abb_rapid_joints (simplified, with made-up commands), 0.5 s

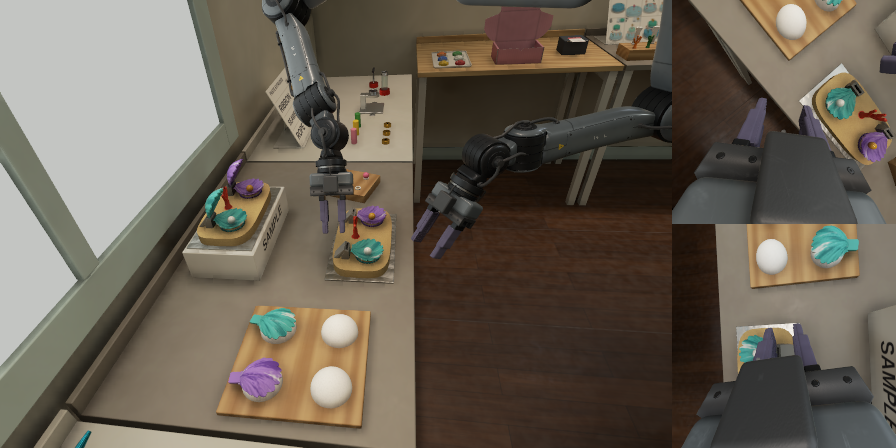R joints 44 57 -93 102 -12 -26 72, 449 -214 135, 47 31 -83, 56 -83 0, 27. L joints -4 14 -46 102 9 -56 20, 399 -7 140, 50 -28 -82, -37 -92 8, 49. Torso joints 698. Base. Camera 1005 252 690, -62 -51 -60, -59 80 -8
T_ROB_R: MoveAbsJ [44.2,56.9,-92.9,102.3,-12.4,-25.9,71.7], v10, fine, tool0;
T_ROB_R: g_MoveTo 26.7;
T_ROB_L: MoveAbsJ [-3.9,13.7,-46.3,101.8,9.1,-55.5,19.8], v10, fine, tool0;
T_ROB_L: g_MoveTo 48.6;
Set_torso [698.1];
Set_base [0.0,0.0,0.0];

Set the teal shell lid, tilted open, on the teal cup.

T_ROB_R: MoveAbsJ [44.2,57.0,-93.0,102.4,-12.4,-25.9,71.7], v300, fine, tool0;
T_ROB_L: MoveAbsJ [-4.1,13.7,-46.3,101.7,9.1,-54.9,19.9], v300, fine, tool0;
Set_base [0.0,-1.0,16.2];
